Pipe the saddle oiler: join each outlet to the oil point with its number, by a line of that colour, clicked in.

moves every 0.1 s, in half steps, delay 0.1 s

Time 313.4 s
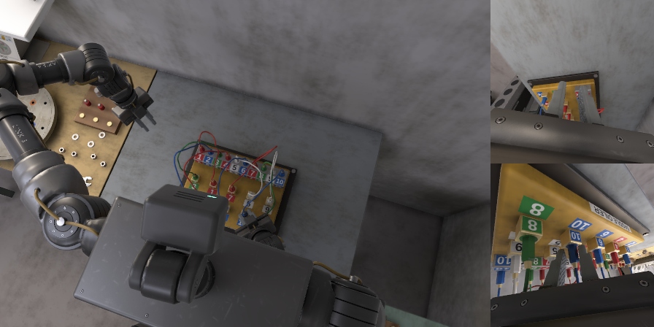C573 R488794297467573560413500451021e568761225 L413765364523595479569500572021e354668347

hold
hold
hold
R502494496500500500507
R505486489
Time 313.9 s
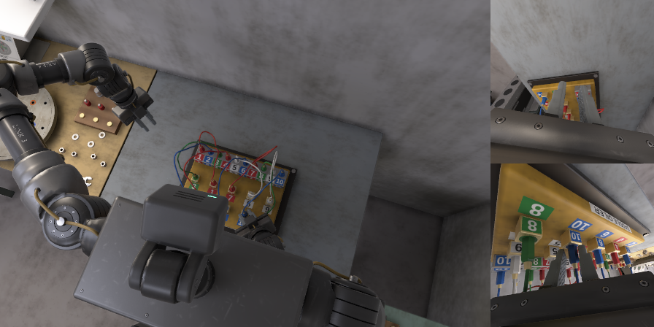C573 R488793296467573560413500451025e568761224 L413765364523595479569500572021e354668347

R510472483
R515462474
R522456465500498500500
R530460461500496500500e509490455
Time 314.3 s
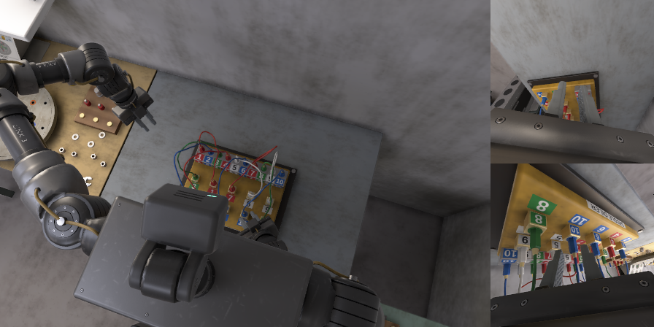C573 R491786291466573559413500450028e565761216 L413765364523595479569500572021e354668347

R541472453502488502500e579468485
R553482448506482503500e649438518
R571494448506474503500e693398552
R583502451502470504500e696364565
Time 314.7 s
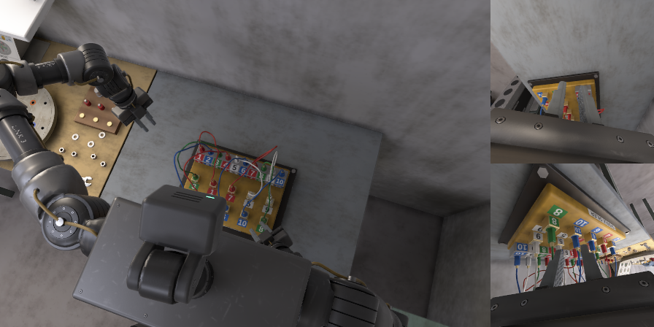C573 R504782280457570557422502438028e590749218 L413765364523595479569500572021e354668347

R594506460498470500500e676344565
R595506472496470498500
R601504485494470497500
R602504495491474495500
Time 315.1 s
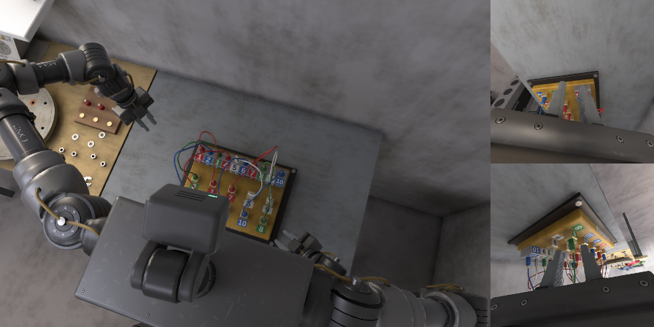C573 R521782276448572547434501425028e619718228 L413765364522595479569500572021e354668347

R602500509491478493500
R599496523493482493500
R587494539493488493500
R573492546493492493500
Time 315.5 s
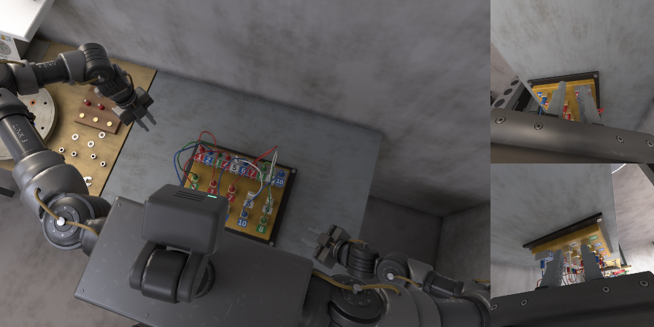C573 R543781281447577536444501417028e628698228 L413765364522595479569500572021e354668347

R553492541493496493500
R533494527
R515498512
hold
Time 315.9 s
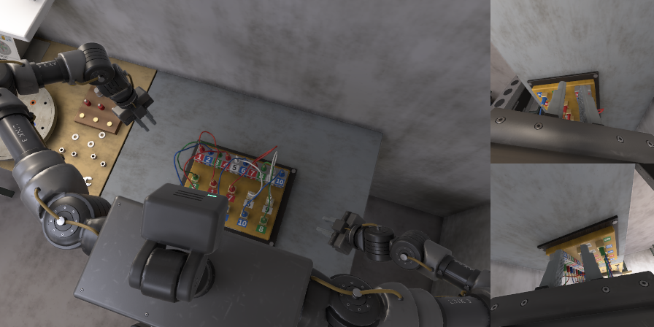C573 R549780286448579534445500416028e629694230 L413765364523595479569500572021e354668347

hold
R500500500
hold
hold
hold
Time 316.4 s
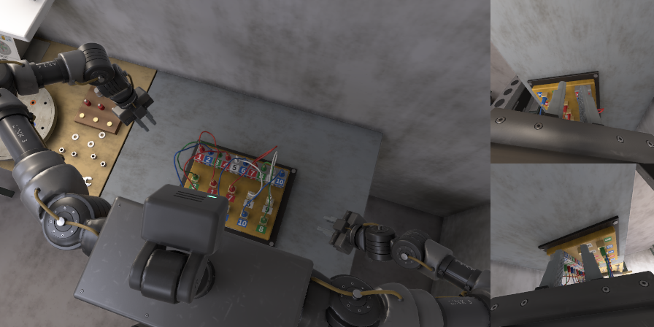C573 R549780286448579534445500416028e629694230 L413765364523595479569500572021e354668347

hold
hold
hold
hold
